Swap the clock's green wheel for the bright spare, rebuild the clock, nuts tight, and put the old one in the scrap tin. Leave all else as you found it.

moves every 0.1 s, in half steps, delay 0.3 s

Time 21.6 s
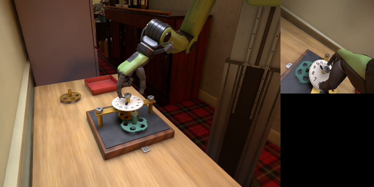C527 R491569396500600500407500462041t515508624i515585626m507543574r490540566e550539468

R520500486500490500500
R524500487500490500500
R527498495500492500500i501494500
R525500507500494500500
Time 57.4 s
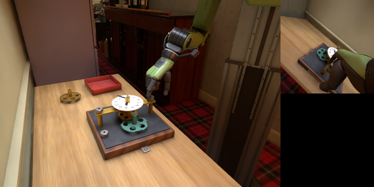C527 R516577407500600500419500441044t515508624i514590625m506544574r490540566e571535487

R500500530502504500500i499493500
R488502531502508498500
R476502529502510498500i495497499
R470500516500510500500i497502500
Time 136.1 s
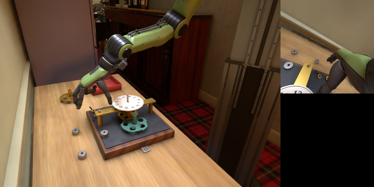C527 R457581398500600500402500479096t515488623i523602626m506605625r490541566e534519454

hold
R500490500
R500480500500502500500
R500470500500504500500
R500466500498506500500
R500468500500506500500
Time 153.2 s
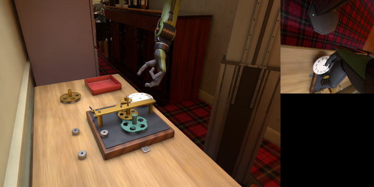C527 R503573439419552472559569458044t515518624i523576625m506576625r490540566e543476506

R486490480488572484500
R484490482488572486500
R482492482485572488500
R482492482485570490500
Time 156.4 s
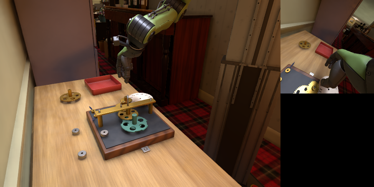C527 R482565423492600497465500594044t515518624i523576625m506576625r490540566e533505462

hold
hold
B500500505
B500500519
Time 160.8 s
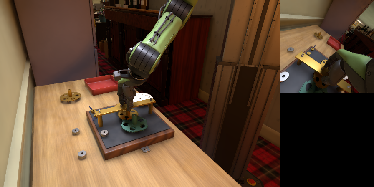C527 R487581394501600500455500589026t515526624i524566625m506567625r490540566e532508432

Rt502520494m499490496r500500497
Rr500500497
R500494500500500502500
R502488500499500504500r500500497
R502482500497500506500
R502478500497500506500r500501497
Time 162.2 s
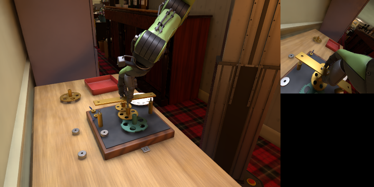C527 R487572394492600496455500590023t515527624i524565625m506565625r490542556e531507439

R500496500
hold
hold
R501498492500496498500
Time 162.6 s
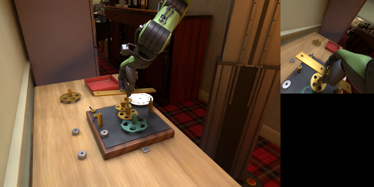C527 R487566395488599494455500589023t515527624i524565625m506565625r490543555e530506443

R502498484501492496500
R501498474499486492500
R500496466499480490500
R502496456498472488500
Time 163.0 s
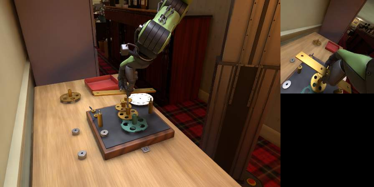C527 R487566394489599494454500589023t515528624i524565625m506565625r490543555e530506442

R503496448498468488500
R503496446498466488500
R501494444498466488500
R501496444498464488500
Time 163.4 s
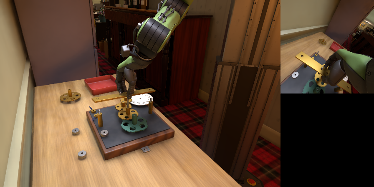C527 R487566387496600492443504582023t515528624i524565625m506565625r490543555e529506439

R503496444497464490500
R503496444497464492500
R503494444497464492500
R503494444497464494500
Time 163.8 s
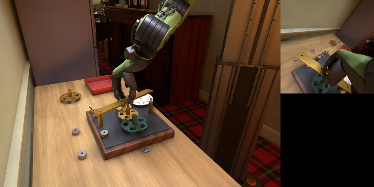C527 R488566376508599492425511565023t515528624i524565625m506565625r490543555e530507433

R503496444497464494500
R503496444497464496500
R503496444497464496500
R505496444496464498500
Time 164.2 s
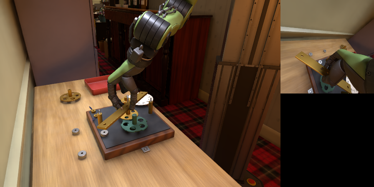C527 R489565365516598493412518544023t515528624i524565625m506565625r490543555e530507427

R505496442496462498500
R505494442496462499500
R505494444496464501500
R505496442496464501500
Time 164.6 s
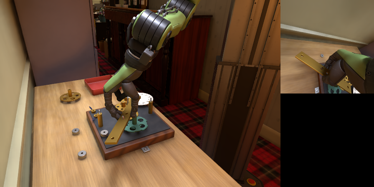C527 R489565353521598496404522519023t515528624i524565625m506566625r490543555e531507420

R505496442496464501500
R505496442496462503500
R505496442495464505500
R505496444495464505500
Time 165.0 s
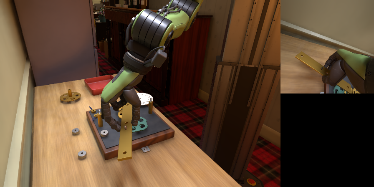C527 R490564342522598499403522493023t515528624i524565625m506566625r490543555e532507414

R505496444495464507500
R507496442495464509500
R509496443495464509500
R507496444495466511500
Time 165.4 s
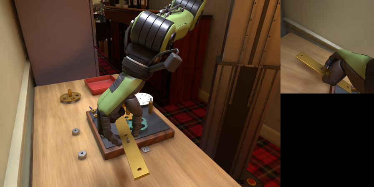C527 R491564330519598502408519467023t515528624i524565625m506566625r490543555e534505406

R507496444495466511500
R507496444494466513500
R509496447494468513500
R508498455494472513500
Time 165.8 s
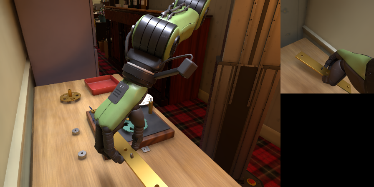C527 R492564318512599503418511444023t515528624i524565625m506566625r490543555e535504399

R507498463495478511500
R506498472495484509500
R504498482497488506500
R501498492
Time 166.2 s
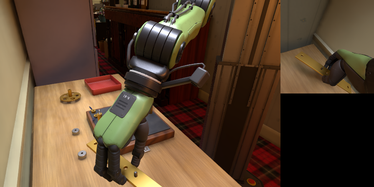C527 R493564308502600501433502426023t515528624i524565625m506565625r490543555e537501392

R501496496
hold
hold
hold
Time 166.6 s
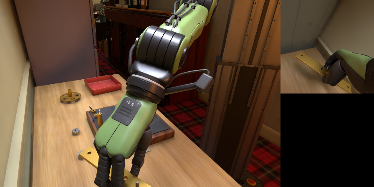C527 R493564303497600499439497420023t515528624i524565625m506565625r490543555e538500390

hold
B500500497
B500500486
B500500469
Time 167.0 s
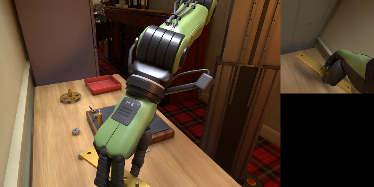C527 R493564303497600499439498421023t515528624i524565625m506565625r490543555e538500389

R499498504 B500500452
R497498506 B500500440
B500500432
B500500427
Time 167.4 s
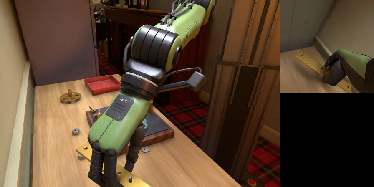C527 R488564308497600499436498423023t515528624i524565625m506565625r490543555e536500393

R502496500500500500500 B500500426
B500500429
Rt503520494i498489497m500490496 B500500437
B500500447
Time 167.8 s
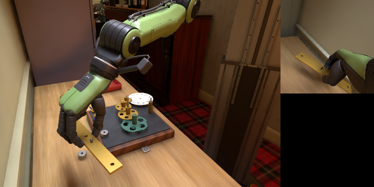C527 R467564334497600500423498436023t515528624i524565625m506565625r490543555e530500408

R502498498 B500500461
R502498496 B500500477
hold
R501496494
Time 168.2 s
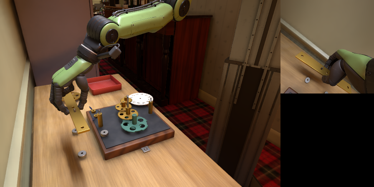C527 R451564364497600501412498452023t516528624i523565625m507565625r490543555e526500425

hold
hold
hold
hold
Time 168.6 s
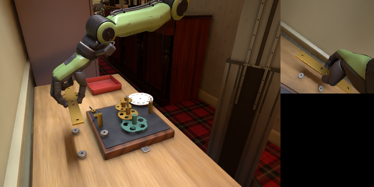C527 R448564370497600500411498455023t516527624i523565625m507565625r490543555e526500428

R502504500e500506500
R502516498e500520500
R502532498e500536500
R500546498500500500500e500544498
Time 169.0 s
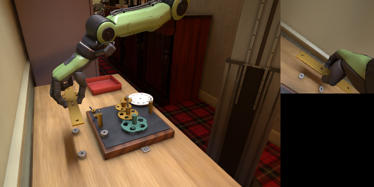C527 R448564370497600500411498455023t516527624i523565625m507565625r490543555e526500428

R500556500e499544496
R500552500e498542498
R500542498e500542500
R500538498e500544500
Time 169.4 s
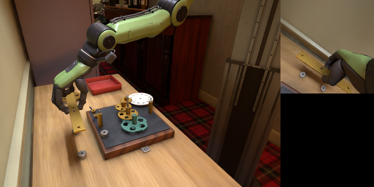C527 R448570370497600501411498455023t516527624i523565625m507565625r490543555e526506428

R502540500e500546500
R502540500t501520494e502546502
R500540500e500544502
R500536500e500544502
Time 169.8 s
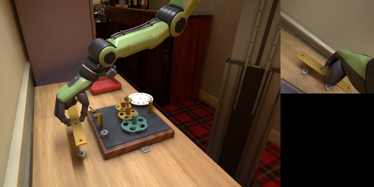C527 R448581370497600500411498455023t516527624i523565625m507565625r490543555e526515427

R500526500e501544504
R502512498e502528502
hold
hold
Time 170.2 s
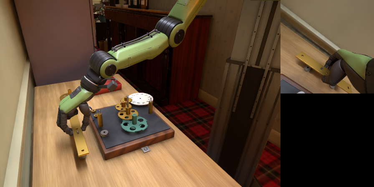C527 R448590370497600500411498455023t516527624i523565625m507565625r490543555e526524428

R502498500
hold
R500500500
R500510502
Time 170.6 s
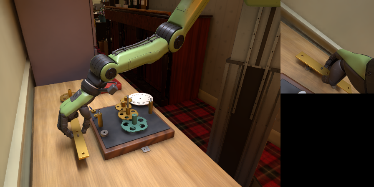C527 R448591370497600500411498455023t516527624i523565625m507565625r490543555e526528428

R498518502498502500500
R498526502496502499500
R498528502
R500522502
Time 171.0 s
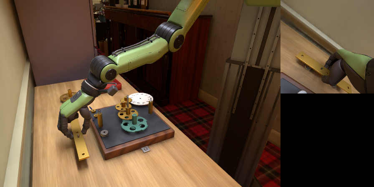C527 R448593370497600500411498455023t516527624i523565625m507565625r490543555e526528428

R500514500
R500506500
hold
hold
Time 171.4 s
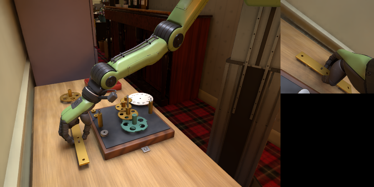C527 R448598370497600499410497456023t516527624i523565625m507565625r490543555e525526426

Rt500511497i500494498m499495498
R500500500t500501500i500499500m500499500
Rt500499500i500501500m500501500
Rt500498500i499503500m500503500
Rt500497500i500504500m500504500
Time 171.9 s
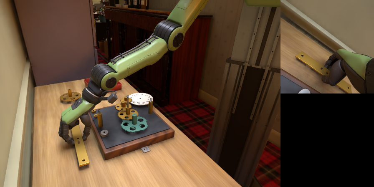C527 R448599370498600499410497456023t516527624i524565625m506565625r490543555e525526425

Rt500493500i500508500m500508500r500499502
Rt500492500i500508500m500508500r500499505
Rt499495500i500506500r500499505
Rr500499505
Rr500499505
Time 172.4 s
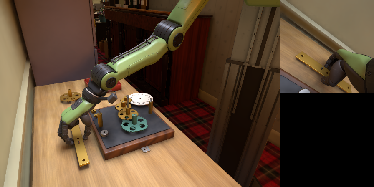C527 R448599370497600499410497456032t516523624i523570626m507570625r490543556e525526425

Rr500499505
hold
hold
R500490500500502500500t500505500i500495500m500495500r500500501
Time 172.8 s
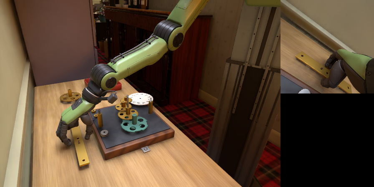C527 R448599370497600499410497456043t515518624i523576625m507576625r490541562e525526425

R500478500
R500464500500502500500i500495500m500495500
R502454500500504500500t500504500i500495500m500495500
R500446500
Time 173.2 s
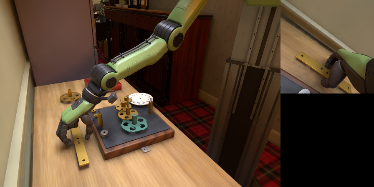C527 R448598370498600499410497456042t515518624i523575626m507575625r490540566e525526426

R500444500500504500500t500501500i500499500m500499500
R500444500500504500500t500508499i500496499m500496499r500500499
R502444500500504500500t500502500i500498500m500498500r500499500
R509446509500506500500t501509498i500494499m500495499r500500498
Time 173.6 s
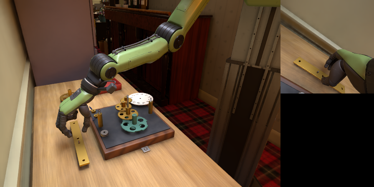C527 R448589370497600499409497458030t515524624i523569626m507568625r490540566e526528429

R521454525500506500500t500498500i500502500m500502500r500500501
R540464547500510500500
R556476564500510500500m500503501
R565490577500512498500t500497501
